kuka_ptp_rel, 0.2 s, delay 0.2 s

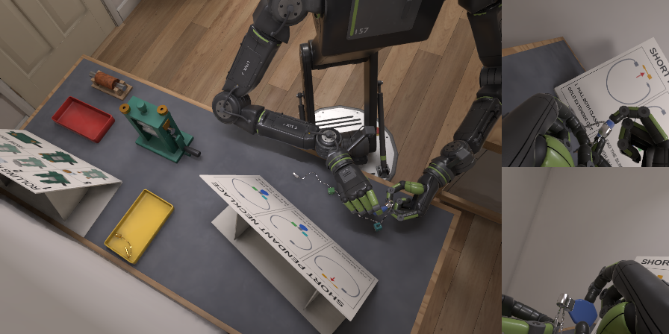R joints 23 38 -56 114 -55 -42 112, 522 -74 963, 76 43 -48, 58 -12 80, 12, tips 17 28 107, 18 65 108, 7 45 63, -10 43 56, -22 42 51. L joints 25 25 -45 96 80 -21 55, 491 -54 945, -8 -100 -2, -97 7 23, 0, tips 17 -39 105, 19 -51 108, 7 -44 64, -10 -41 57, -22 -41 52. Torso joints 446. Base. Camera 778 -302 1871, -43 -7 -90, 10 99 -12

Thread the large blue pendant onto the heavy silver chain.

R: PTP_REL {A1 0.17, A2 0.84, A3 0.49, A4 0.25, A5 0.64, A6 0.46, A7 0.18}
R: GRIP(0.0)
